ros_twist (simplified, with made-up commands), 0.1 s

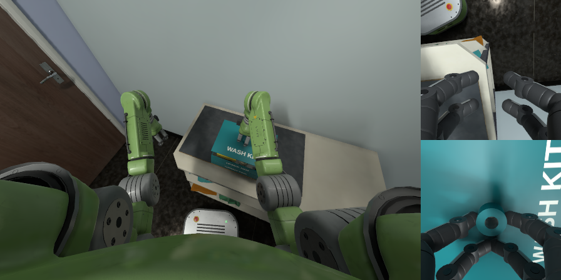R 497 -138 196, 0 1 -100, -95 30 1, 26, tips 19 -20 146, 18 22 146, -18 5 146, -18 -5 146. L 465 297 201, 0 -1 -100, 44 90 -1, 27, tips 19 21 146, 18 -22 147, -18 -22 147, -18 22 146. Base. Camera 102 5 813, 52 4 -85, 7 -100 0

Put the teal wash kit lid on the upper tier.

right_twist: {linear: {x: 0.001, y: -0.008, z: -0.041}, angular: {x: 0.00, y: 0.09, z: -0.04}}
right_gripper: {position: 0.011}
right_thumb: {thumb_x: 0.000, thumb_y: 0.000, thumb_z: 0.000}
right_index: {index_x: 0.000, index_y: 0.000, index_z: 0.000}
right_middle: {middle_x: 0.000, middle_y: 0.000, middle_z: 0.000}
right_ring: {ring_x: 0.000, ring_y: 0.000, ring_z: 0.000}
left_twist: {linear: {x: 0.000, y: 0.000, z: 0.000}, angular: {x: 0.00, y: 0.00, z: 0.00}}
left_gripper: {position: 0.027}
left_thumb: {thumb_x: 0.000, thumb_y: 0.000, thumb_z: 0.000}
left_index: {index_x: 0.000, index_y: 0.000, index_z: 0.000}
left_middle: {middle_x: 0.000, middle_y: 0.000, middle_z: 0.000}
left_ring: {ring_x: 0.000, ring_y: 0.000, ring_z: 0.000}
cmd_vel: {linear: {x: 0.000, y: 0.000}, angular: {z: 0.00}}
